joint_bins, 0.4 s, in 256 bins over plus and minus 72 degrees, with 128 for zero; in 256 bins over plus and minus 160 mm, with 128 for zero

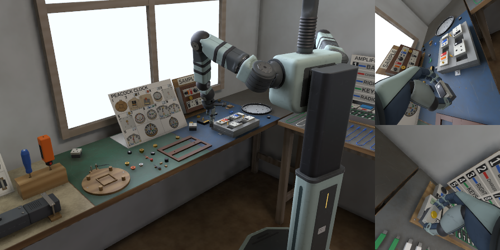R joints 113 37 -4 75 38 -6 40, 449 -600 112, 0 0 -100, -3 -100 0, 40, tips 12 13 105, 20 65 105, 5 65 105, -8 36 47. L joints 122 25 6 116 -14 14 -61, 464 184 114, -2 1 -100, -79 61 2, 40, tips 13 -13 105, 20 -65 105, 5 -65 105, -9 -36 47. Torso joints 815. Base. Camera -911 1069 800, 81 -43 -40, -48 -88 -2

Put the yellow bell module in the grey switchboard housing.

129 128 128 128 128 128 128 79 128 127 128 128 129 128 128 129 128 128 128 128 117 105 169 132 202 160 223 77 129 126 127 128 129 128 128 129 128 128 128 128 127 128 128 128
